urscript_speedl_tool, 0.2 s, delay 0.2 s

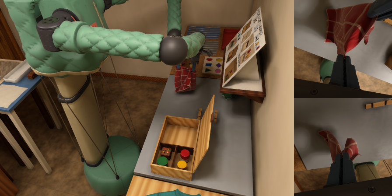R 211 874 1265, -9 100 4, -23 2 -97, 3. L 120 875 1307, 10 99 -5, -9 -4 -100, 2. Base. Camera 1129, -6 65 76, 100 10 0

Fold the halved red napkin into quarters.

speedl(in_tool([0.004, 0.118, -0.200, 0.06, 0.02, 0.56]), a=5) # right
rq_move(243) # right
speedl(in_tool([0.044, 0.080, -0.185, -0.06, -0.02, 0.52]), a=5) # left
rq_move(245) # left
set_base([0.000, 0.000, 0.00])
